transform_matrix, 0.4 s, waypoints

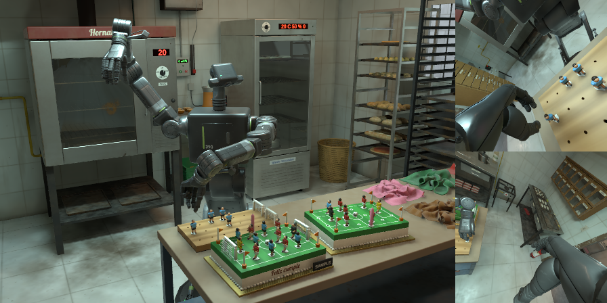R 377 -338 590, 0 0 -100, 100 0 0, 96, tips 15 -12 123, 21 106 124, 4 106 125, -13 107 122, -28 104 102. L 537 -31 136, 11 -17 -98, 83 55 0, 26, tips 15 -26 124, 23 -67 126, 6 -67 126, -10 -41 66, -21 -39 60. Base. Camera 1995 283 756, -96 -12 -26, -12 99 -1
right matrix: 0.002 1.000 -0.003 0.377 1.000 -0.002 0.000 -0.338 0.000 -0.003 -1.000 0.590; gripper: 0.096; thumb: 0.015 -0.012 0.123; index: 0.021 0.106 0.124; middle: 0.004 0.106 0.125; ring: -0.013 0.107 0.122; little: -0.028 0.104 0.102
left matrix: -0.539 0.835 0.112 0.537 0.817 0.551 -0.170 -0.031 -0.203 -0.001 -0.979 0.136; gripper: 0.026; thumb: 0.015 -0.026 0.124; index: 0.023 -0.067 0.126; middle: 0.006 -0.067 0.126; ring: -0.010 -0.041 0.066; little: -0.021 -0.039 0.060
base: 0.000 0.000 0.000

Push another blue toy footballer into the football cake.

right matrix: 0.002 1.000 -0.002 0.377 1.000 -0.002 0.000 -0.336 0.000 -0.002 -1.000 0.590
left matrix: -0.537 0.836 0.113 0.537 0.819 0.548 -0.170 -0.032 -0.204 0.002 -0.979 0.105; ring: -0.010 -0.040 0.065
